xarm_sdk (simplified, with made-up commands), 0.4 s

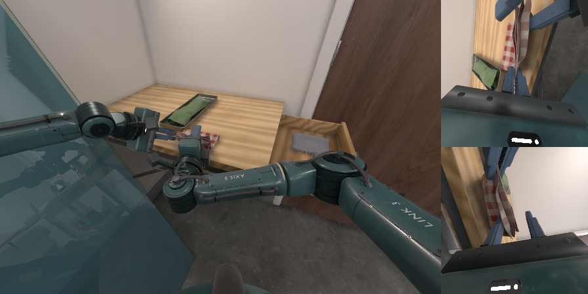R 537 86 889, 100 -2 -3, 3 -1 100, 46. L 559 174 876, 62 -50 -60, -59 21 -78, 4. Base. Head 2 38. Camera 116 3 1181, 79 3 -61, 4 -100 0
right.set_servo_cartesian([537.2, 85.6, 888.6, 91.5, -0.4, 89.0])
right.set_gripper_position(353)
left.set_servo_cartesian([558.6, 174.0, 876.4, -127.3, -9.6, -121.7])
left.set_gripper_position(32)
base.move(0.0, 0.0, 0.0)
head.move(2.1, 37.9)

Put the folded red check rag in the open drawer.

right.set_servo_cartesian([541.5, 81.7, 889.7, 102.9, -4.2, 88.8])
left.set_servo_cartesian([558.6, 173.9, 876.4, -127.3, -9.6, -121.7])
left.set_gripper_position(31)
base.move(0.1, 0.0, 0.0)
